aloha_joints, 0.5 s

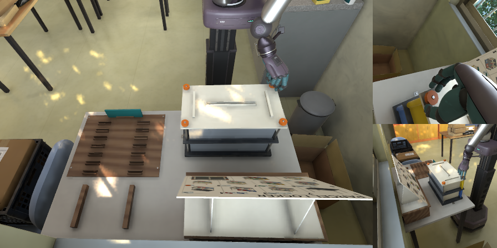R joints -60 56 -32 138 -25 -52 32, 339 182 254, 1 -1 -100, 76 65 0, 32, tips 15 23 124, 24 70 126, 6 70 125, -10 40 66, -22 39 59. Torso joints 925. Base. Camera 999 -123 917, -57 -6 -82, -3 100 -6
[-1.050, 0.974, -0.561, 2.415, -0.440, -0.912, 0.563, 0.33, 0.015, 0.023, 0.124, 0.024, 0.070, 0.126, 0.006, 0.070, 0.125, -0.010, 0.040, 0.066, -0.022, 0.039, 0.059, 0.925, 0.000, 0.000, 0.000]

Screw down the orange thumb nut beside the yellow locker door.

[-0.893, 1.080, -0.743, 2.069, -1.533, -1.279, 0.209, 0.33, 0.014, 0.024, 0.124, 0.023, 0.071, 0.125, 0.006, 0.070, 0.125, -0.010, 0.040, 0.066, -0.021, 0.039, 0.059, 0.925, 0.000, 0.000, 0.000]
